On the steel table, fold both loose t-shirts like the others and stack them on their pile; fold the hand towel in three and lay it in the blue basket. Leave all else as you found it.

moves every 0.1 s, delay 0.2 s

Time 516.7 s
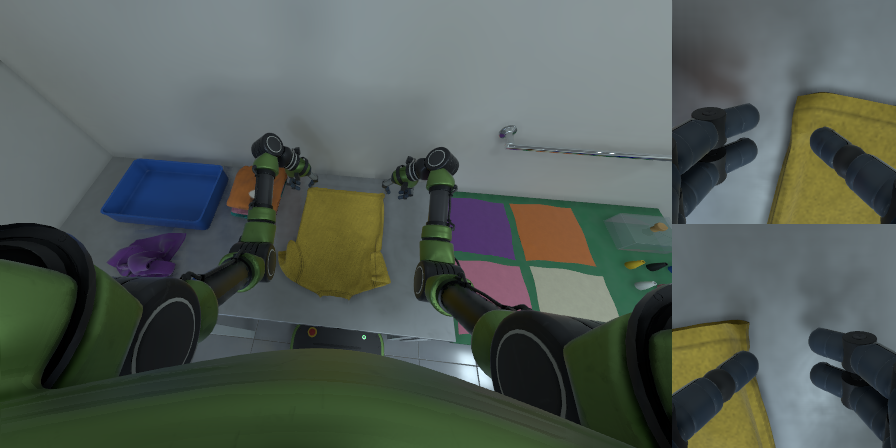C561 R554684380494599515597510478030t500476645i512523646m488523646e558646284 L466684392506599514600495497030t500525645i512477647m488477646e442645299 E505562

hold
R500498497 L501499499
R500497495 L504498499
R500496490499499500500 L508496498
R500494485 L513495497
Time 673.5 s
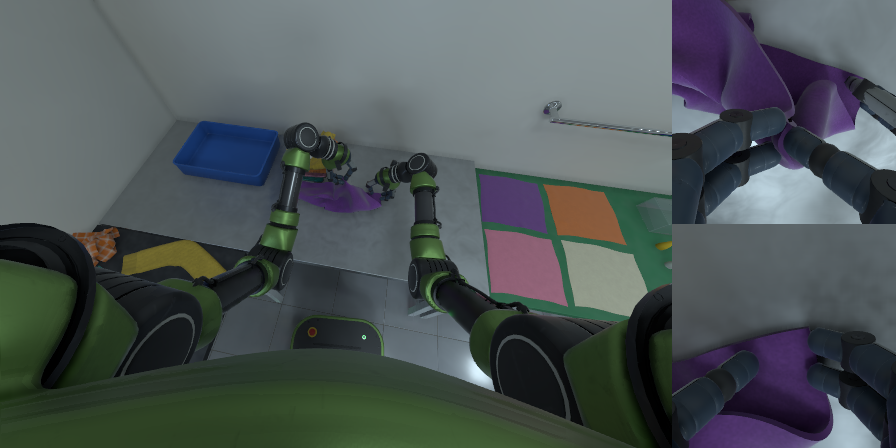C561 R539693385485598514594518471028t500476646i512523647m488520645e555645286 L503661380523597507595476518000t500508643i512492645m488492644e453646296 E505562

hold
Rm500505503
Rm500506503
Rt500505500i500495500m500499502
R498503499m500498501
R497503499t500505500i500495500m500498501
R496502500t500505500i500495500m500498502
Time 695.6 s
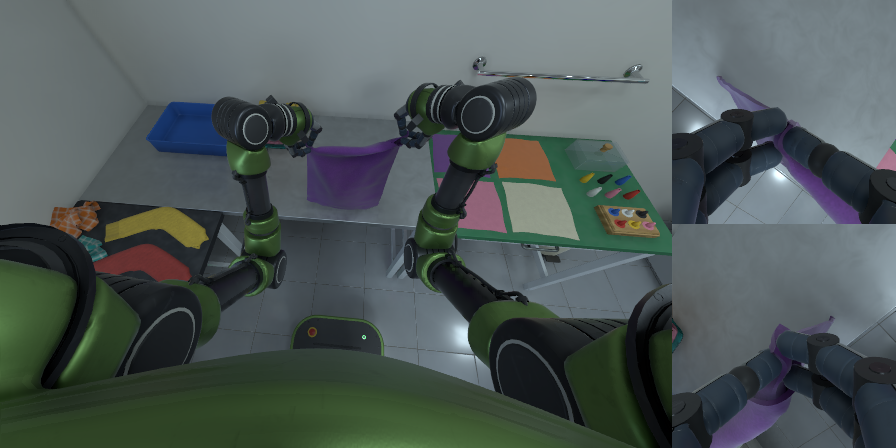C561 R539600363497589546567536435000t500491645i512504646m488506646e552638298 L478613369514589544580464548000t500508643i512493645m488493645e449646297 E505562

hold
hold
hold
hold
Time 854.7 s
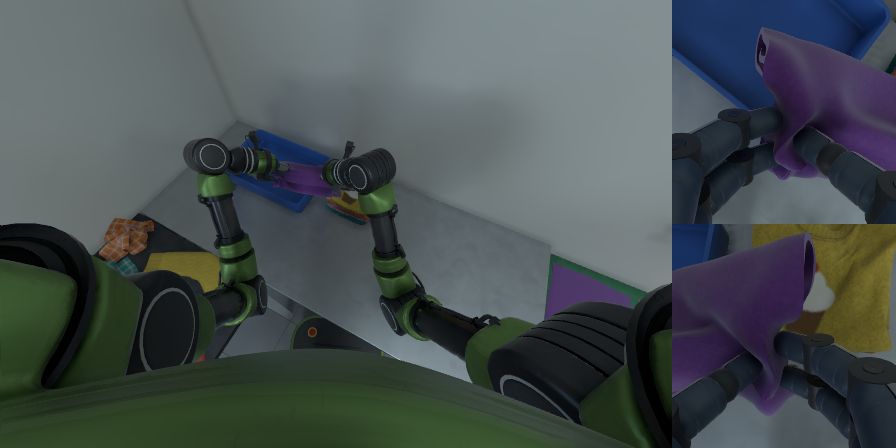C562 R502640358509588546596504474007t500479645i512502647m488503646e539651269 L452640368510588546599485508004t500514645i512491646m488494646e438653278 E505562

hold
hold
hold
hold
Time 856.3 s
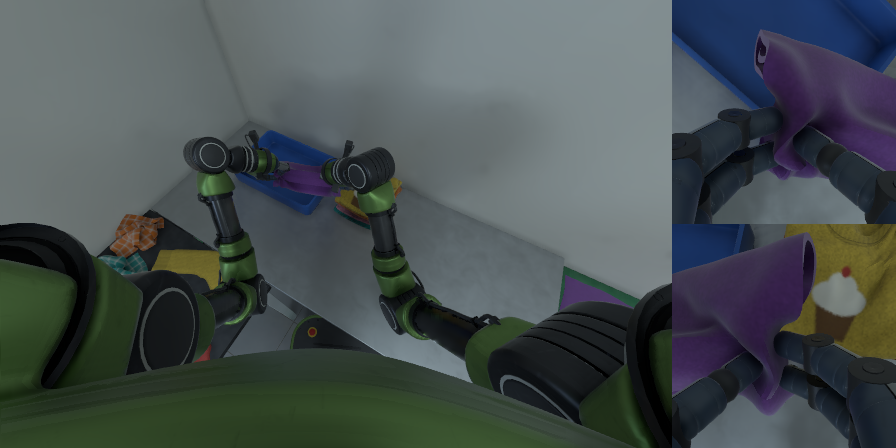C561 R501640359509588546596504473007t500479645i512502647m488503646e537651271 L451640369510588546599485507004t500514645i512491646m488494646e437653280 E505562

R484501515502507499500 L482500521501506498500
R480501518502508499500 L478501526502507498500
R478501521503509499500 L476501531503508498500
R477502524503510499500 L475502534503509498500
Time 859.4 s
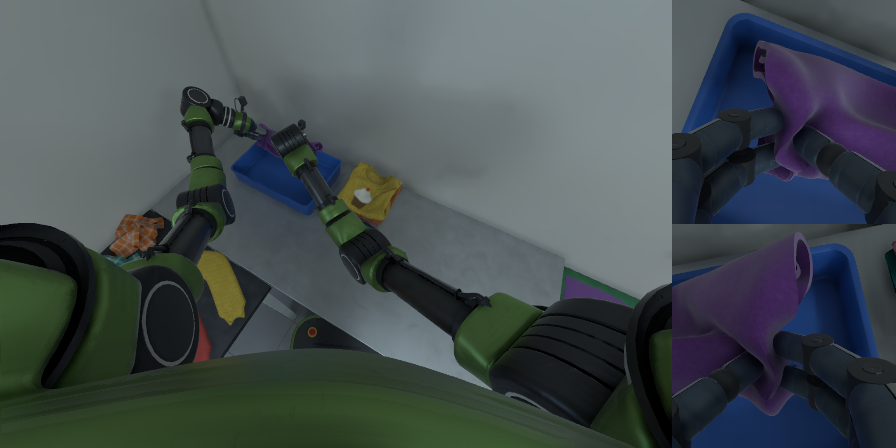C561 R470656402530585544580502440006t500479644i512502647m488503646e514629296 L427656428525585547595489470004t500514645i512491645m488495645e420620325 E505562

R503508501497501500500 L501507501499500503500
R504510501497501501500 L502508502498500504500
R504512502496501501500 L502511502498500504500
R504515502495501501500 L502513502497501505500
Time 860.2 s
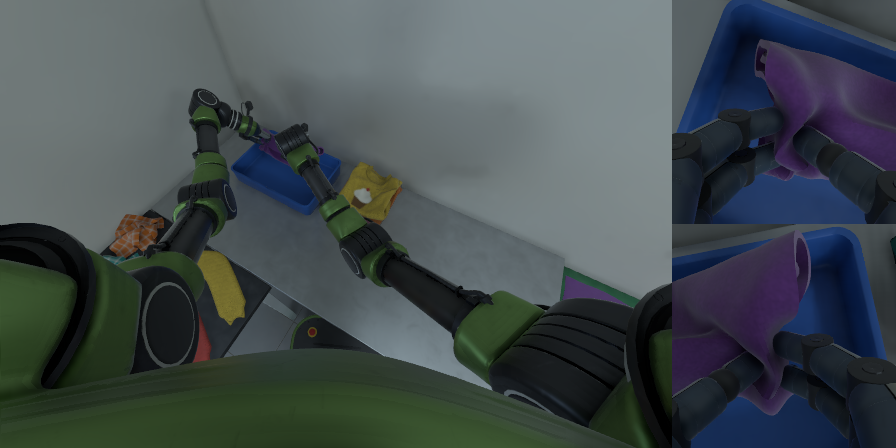C561 R471663403529588537580499440006t500479644i512502647m488503646e514626299 L428663430519588543595494469004t500514645i512491645m488495645e422617327 E505562

R503520500492502502500 L501518501496501508500
R502519499492501501500 L500517499496501507500
R502518498493501501500 L500516498496500507500t500482492
R501518496493501501500 L499516497496500507500
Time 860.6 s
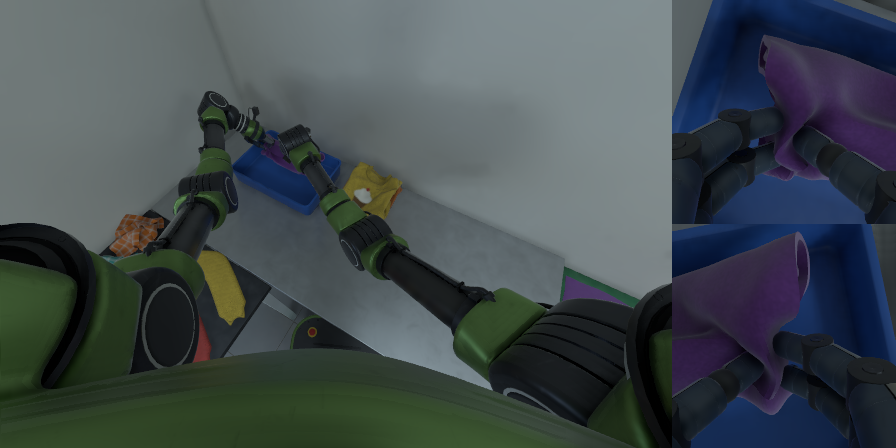C561 R471671404528592527579494438006t500479644i512502647m488503646e513622303 L428671431512592537595501469004t500514645i512491645m488495645e424612331 E505562

R501517495493502501500 L499515496497500507500
R500517495493502500500 L498514495497500507500
R500515494493501500500 L497514494497500507500
R500515493493501500500 L497512494497501507500
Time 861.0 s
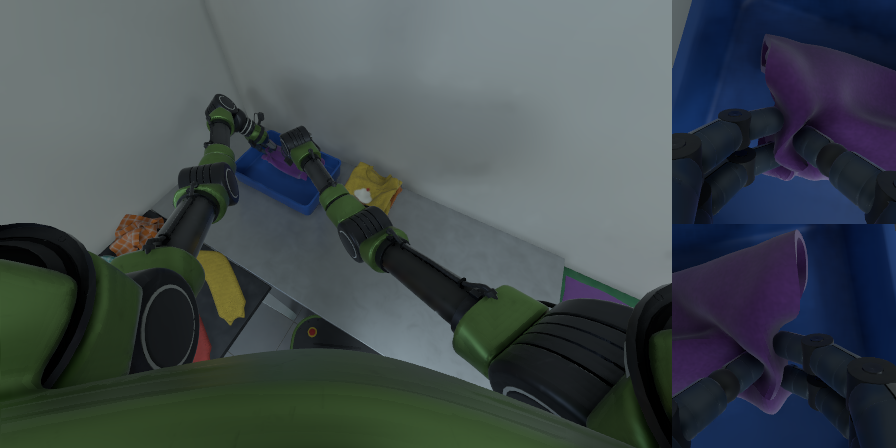C561 R471676404527594521578491438006t500479644i512502647m488503646e513619306 L428676430506594533595505468004t500514645i512491645m488495645e425609333 E505562

R500513493494501501500 L497511493497501506500
R500513492494501501500 L497510492497500505500
R499512491495501501500 L496510491497500504500
R499511490496501501500 L496509490498500504500
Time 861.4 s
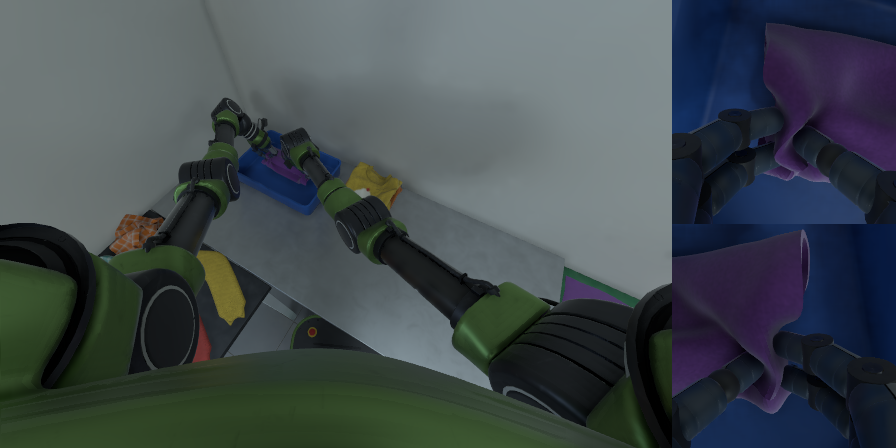C561 R469682402527595513577486438006t500479644i512502647m488503646e511612310 L427682428499596529594511467004t500514645i512491645m488495645e426606335 E505562

R498510489496500501500 L495508490498500503500
R498510488496500501500 L495508489498500503500
R498508489 L495505490498500503500
R499506489497501500500 L495504490
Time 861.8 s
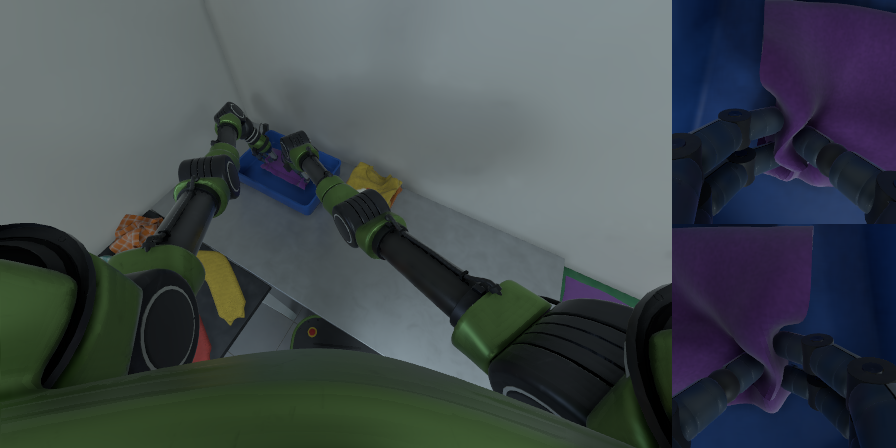C561 R468686400526596508578485439006t500479644i512502647m488503646e509609311 L425686426495596526593514466004t500514645i512491645m488495645e426606335 E505562

R500505490497501500500 L496503491499500502500
R500504490 L496502491499500502500
R500504491498500501500 L496502492499500502500
R500503492 L497501493499500502500
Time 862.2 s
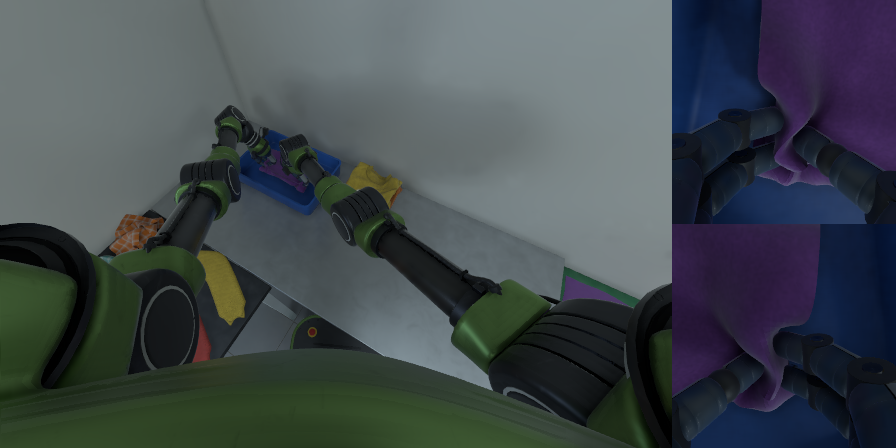C561 R466688397525597505577483439006t500479644i512502647m488503646e509608311 L424688424493597524593515466004t500514645i512491645m488495645e426609333 E505562

R501502493498500500500
L498500495
hold
R503501495
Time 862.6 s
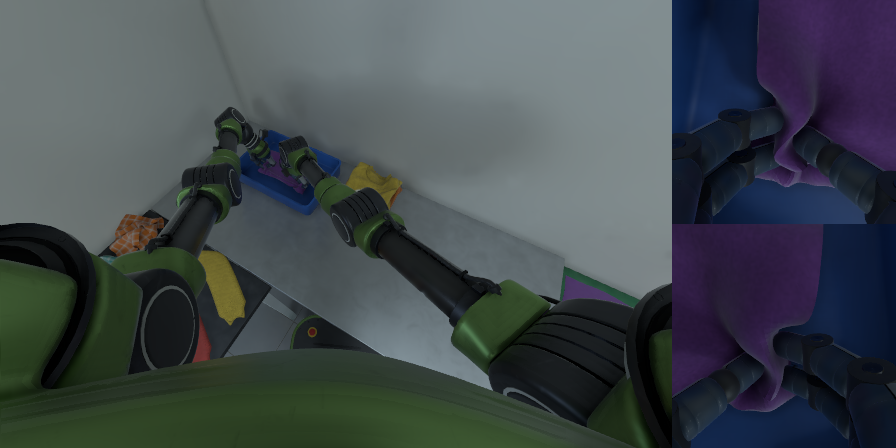C561 R465689396524597504578483439006t500479644i512502647m488503646e508608311 L423689422492597523593516465004t500514645i512491645m488495645e426610333 E505562

hold
hold
hold
R504501496500500500500 L500500498
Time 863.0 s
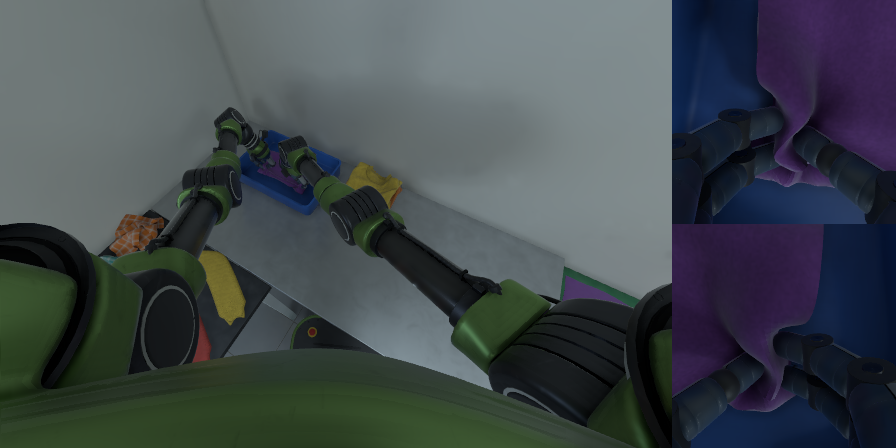C561 R465689396524597504578483439006t500479644i512502647m488503646e508608311 L423689422492597523592516465004t500514645i512491645m488495645e426611332 E505562

R504502497 L500500499
R505503498501500501500 L501501500501499500500
R506503500502500502500 L502501501502498499500
R506504500503500502500 L502502502502498499500
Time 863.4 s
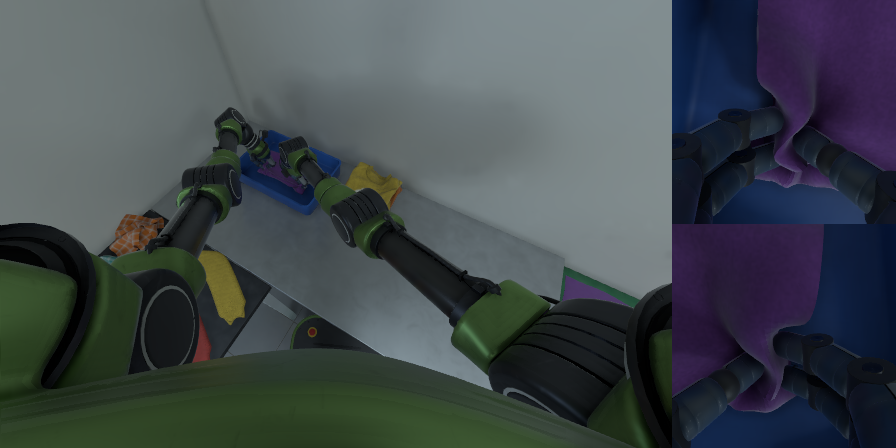C561 R465689396524597504578484439006t500479644i512502647m488503646e509609311 L423689422492597523593516465004t500514645i512491645m488495645e426610333 E505562

R507504500503499502500 L502502502502498499500
R506503500503499501500 L502502502502498499500
R506504500502500501500
hold
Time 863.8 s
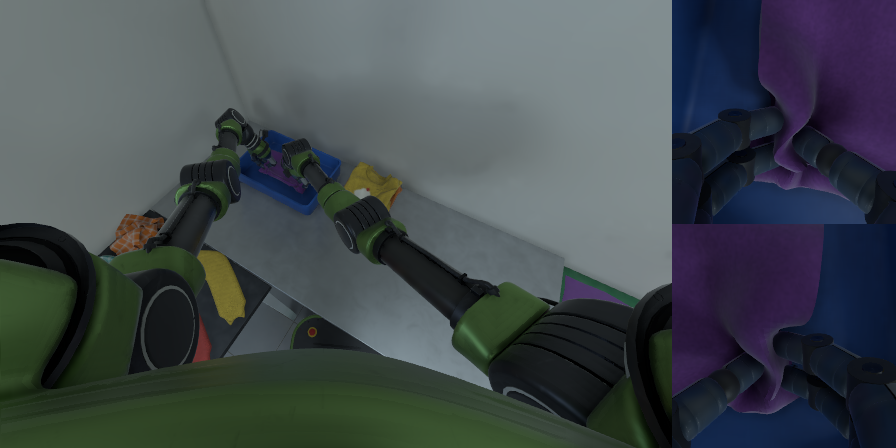C561 R466689398521597508579488439006t500479644i512502647m488503646e511614309 L424690424493597525593515468003t500514644i512491645m488495645e426608334 E505562

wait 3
Rt500517494i500488493m500488494 Lt500484492i500510495m500510495
Rt500509497i500501497m500500498 Lt500494497i500500499m500499499
Rt500495500i500519500m500519501 Lt500511500i500485501m500482501
Rt500487501i500529500m500528501 L500501498t500520501i500477501m500476501
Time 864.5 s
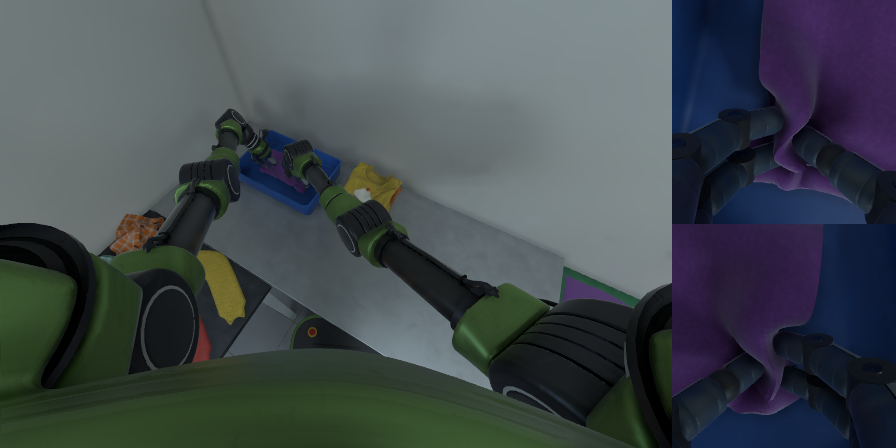C561 R466690398520597510579490439006t500479644i512502646m488503646e512616308 L424690425494597525594514469004t500514644i512491645m488494645e426608334 E505562

Rt500486501i500528500m500528500 Lt500521502i500478501m500474501
Rt500487501i500517500 Lt500519501i500487500m500485500
Rt500489501i500506500m500507500 Lt500515501i500495500m500494500
Rm500501500 Lt500512501i500499500
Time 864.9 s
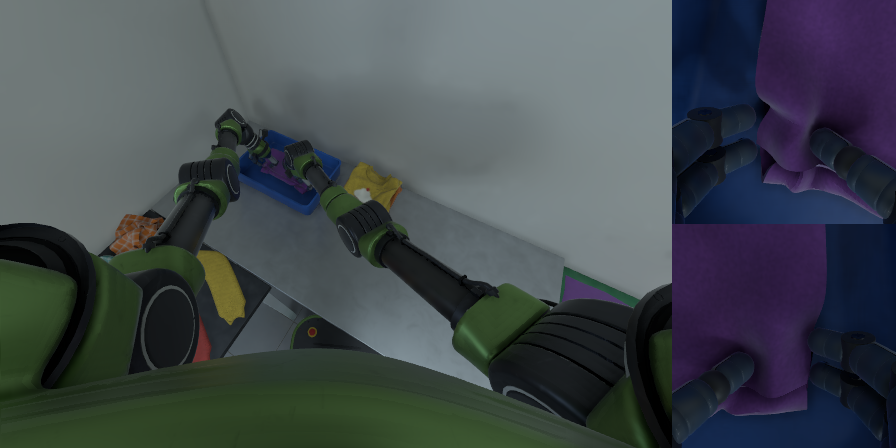C561 R467690398520597510579490439039t500471645i512527647m488527647e512616308 L424690425494596526594515469037t500527644i512471647m488473646e426607334 E505562

Rt500494501 Lt500509501
Rm500499500 Lt500507501
Lt500505501
Rt500497501
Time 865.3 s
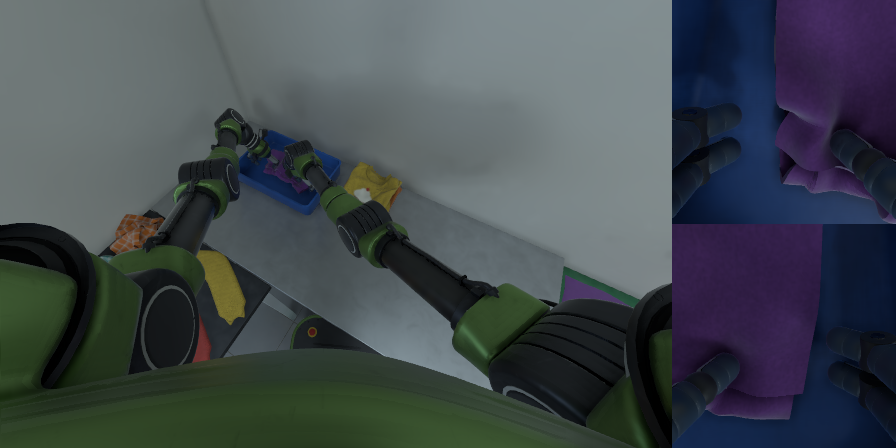C561 R467690398520597510579490439052t500464645i512533646m488534646e512616308 L423690425494596526594514469053t500537645i512467646m488467646e426607335 E505562

Rt500498501 Lt500503501
hold
Rt500499501 Lt500502501
Lt500501501
Rt500499500
Rt500499500 Lt500501501
Rt500500501 Lt500500501
Rt500500501
Rt500501500 Lt500500501
Lt500500501
hold
Lt500499500
Rt500502500i500499500m500499500 Lt500498500i500501500m500501500
Rt500505500i500495500m500495500 Lt500494499i500505500m500504500
R502502497499500499500t500505500 L500503498501500502500
R503502497t500505500i500495500m500495500 L498503498t500495500i500505500m500504500
R504502496498500498500t500502500i500499500m500499500 L497502499501499503500t500496500i500504500m500504500
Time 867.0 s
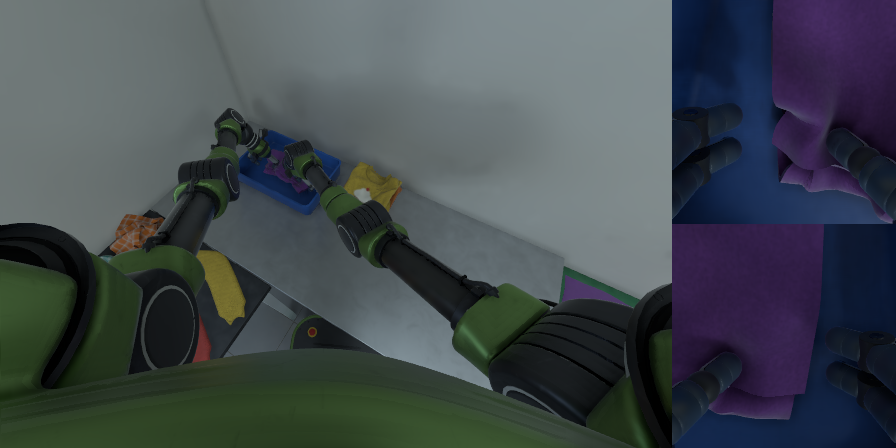C561 R467690398520597510579490439046t500467646i512531647m488531646e512616308 L424689425494596526594514469046t500532645i512469647m488469646e426607334 E505562

R505502496498501497500t500507498i500495499m500495499 L496501499501499503500i500502500m500502500
R505501496497501496500t500501500i500499500m500499500 L496501500502499504500t500500501m500500501
R505501495t500508498i500494499m500494499 L497501500t500497500i500503500m500502500
R505501495498500497500t500513497i500490498m500490498 L497501500502499504500t500500501i500501500m500501500
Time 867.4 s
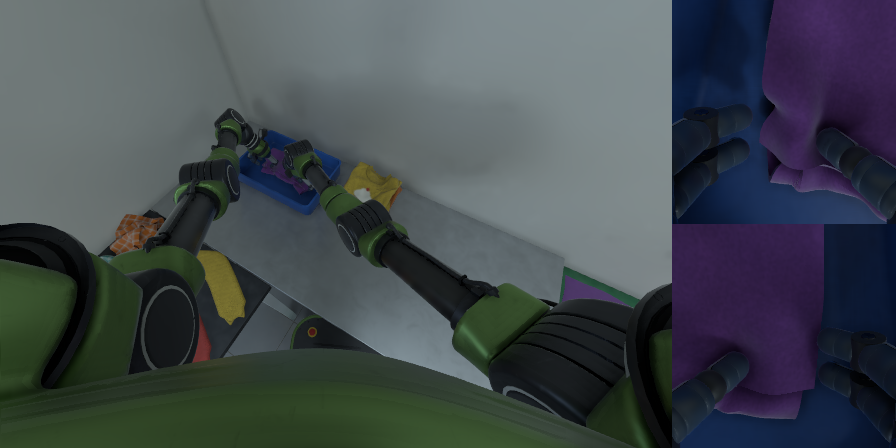C561 R467690398522597509578488439037t500472645i512526646m488527646e511615309 L423690426492596527594516469038t500528645i512473646m488472646e426608334 E505562

R505501496498500497500t500516495i500488497m500488497 L497501500t500496499i500503499m500504499
R504501497t500511497i500492498m500492498 L497502500t500499500i500499500m500501500
Rt500503500i500497500m500497500
Rt500498502i500501501m500500501
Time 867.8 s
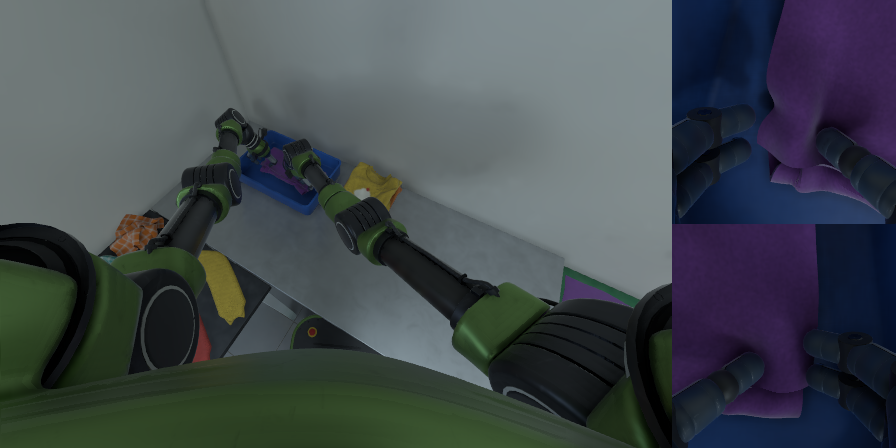C561 R469690397525597507578484439015t500484641i512516644m488517644e510613309 L422689426489595529593520470035t500527645i512475646m488474646e426609333 E505562

Rt500496503i500502502m500502502 Lt500500501
hold
Rt500497502m500502501
Ri500501501
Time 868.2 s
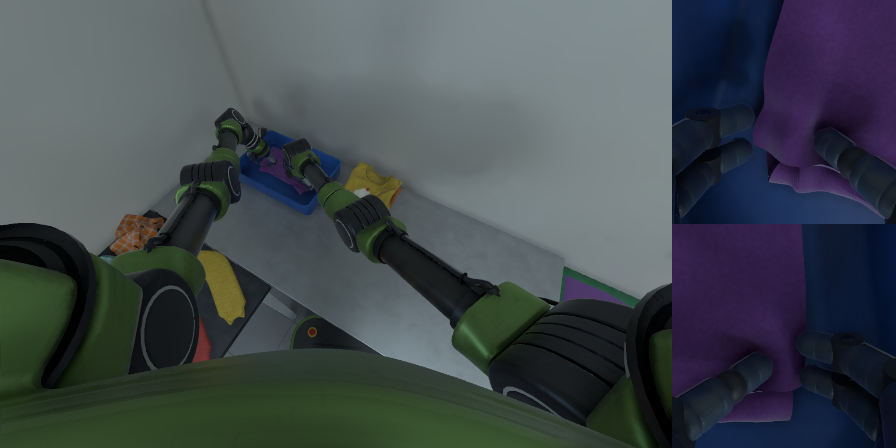C561 R469690397526596506577483439017t500483644i512517646m488518646e510613309 L421689427489595529593520471036t500527645i512474646m488474646e426608334 E505562

hold
R502499498t500497501 L500501497
R502498498 L500500497
R502496498 L500498497
R501493499m500501501 L501495497500500501500
R501490499 L501491496
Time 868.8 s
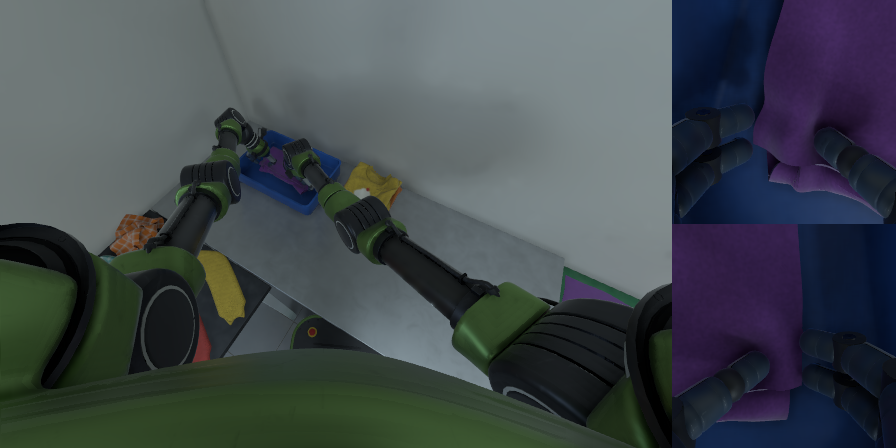C561 R469690397526596506577483439018t500482644i512518646m488518646e511614309 L421689427489595529593520471036t500527646i512474646m488474646e426609334 E505562

R501487498t500492501i500507500m500506501 L501488496
R501484498t500491501i500508500m500507500 L501484497
R501481498 L501481498
R501480498501501500500t500497500 L501480497501499499500
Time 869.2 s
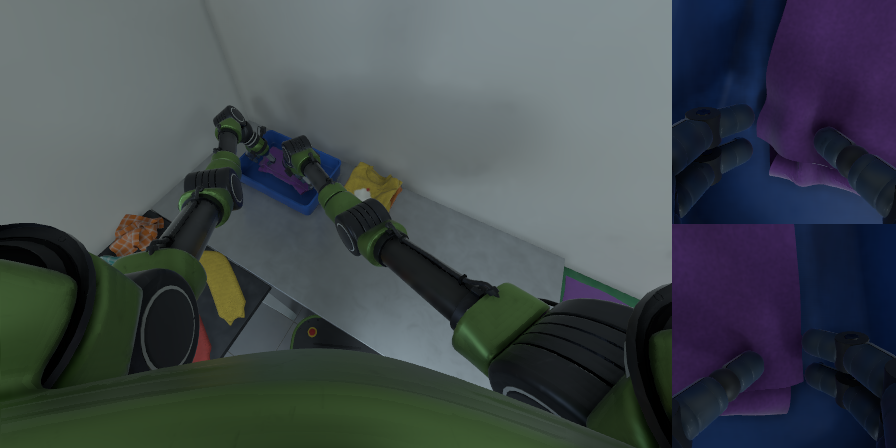C561 R469687396526596506577483439027t500477645i512521646m488521647e511615308 L421686426488595529593521471036t500527646i512474646m488474646e427612331 E505562

R501479497502501500500 L501480497501498497500
R501479496504501500500m500501500 L499479496502498495500
R500478494506501501500 L499477495502497493500
R500477493507501501500 L497476493502497492500
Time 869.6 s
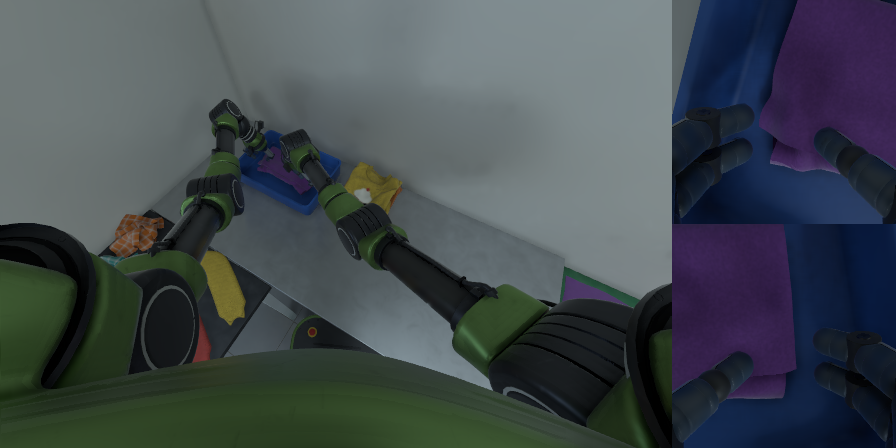C561 R469679396526596508577485438036t500473645i512526646m488526647e512619305 L421679426490595530594518472036t500527646i512474646m488474646e426616329 E505562

R499476492507501501500 L497475492502496492500
R499476491506501500500 L497477491502497492500
R498478491506501500500 L497478491502497493500
R499481492505501500500 L497480493502497494500
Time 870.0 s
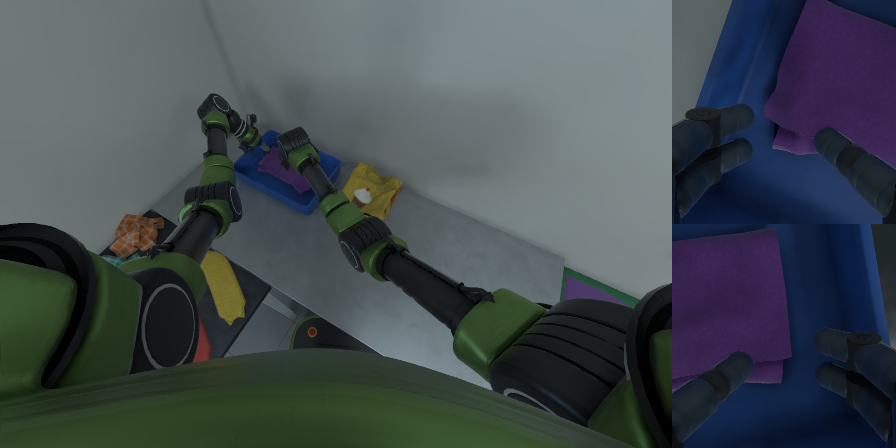C561 R468671394525596516576491436036t500473645i512526646m488526647e513625300 L420671424498595532597510476036t500527646i512474646m488474646e424620326 E505562

R499484493504501500500 L498484493501498495500
R500488494 L499488495501499496500
R500492496 L499492496
R500496498501500500500
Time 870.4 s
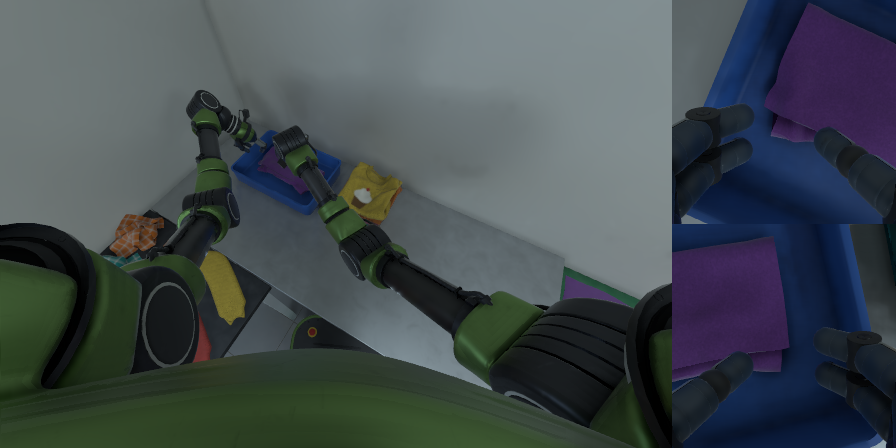C561 R468666392525595520576494435036t500473645i512526646m488526647e513628298 L419666422503594533598504479036t500527646i512474646m488474646e422622324 E505562

hold
hold
hold
hold
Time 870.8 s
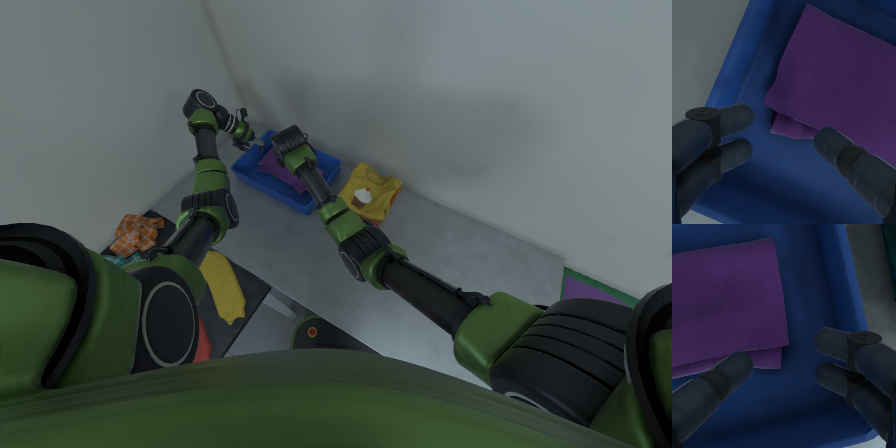C561 R468665392525594521576494435036t500473645i512526646m488526647e513628297 L419665422504594533598503479036t500527646i512474646m488474646e422622323 E505562

hold
R502499498 L502498499
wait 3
R501498498t500498500i500502500m500502500 L501498497500499500500t500502500i500499500m500499500
R501496497t500490500i500511500m500510500 L500496496500499499500t500510500i500490500m500490500
R502494494501500501500t500482500i500519500m500518500 L499494494500498498500t500518500i500482500m500482500
